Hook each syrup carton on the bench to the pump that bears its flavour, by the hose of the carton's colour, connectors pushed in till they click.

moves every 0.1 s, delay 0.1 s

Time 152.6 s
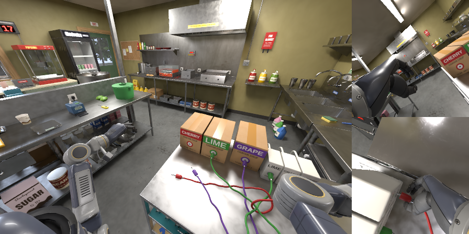C529 R652644326459566563561571465026t515526624i524566626m506567625r490540566l479539560e579583291 L443595373533571562467571437029t515475625i524431626m507431625r490460566l478461559e435635280

Rt500504500i500494500m500495500
Rt500499500i500494500m500495500
Ri500494500m500495500
Ri500500499m500495500
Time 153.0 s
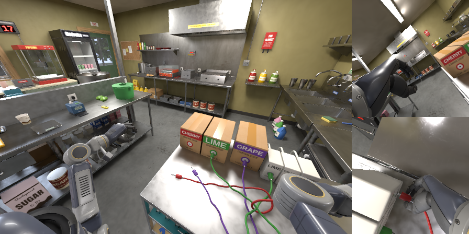C529 R652644326459566563561571465019t515527625i524560626m506561625r490540566l479539560e579582291 L443595373533571562467571437029t515475625i524431626m507431625r490460566l478461559e435635280

Rm500495500
Rm500495500
Rt500508499i499495500m500498499
Rt501516496i499491498m500495496r500501498l500500497
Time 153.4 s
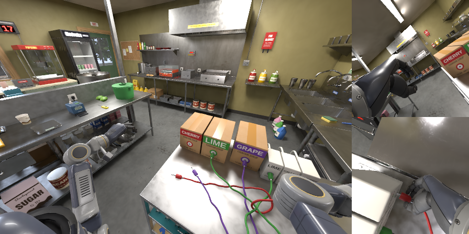C529 R652644326459566563561571465018t515527625i524560625m506558626r490540566l479539560e579583291 L443595373533571562467571437029t515475625i524431626m507431625r490460566l478461559e435635280

Rt502521494i498489497m499492495r500500497l501500497
Rt502522493i498489496m499490495r500500497
Rt502525491i498487495m499489494r500500497l501501497
Rt502523492i498488495m500490495r500500497
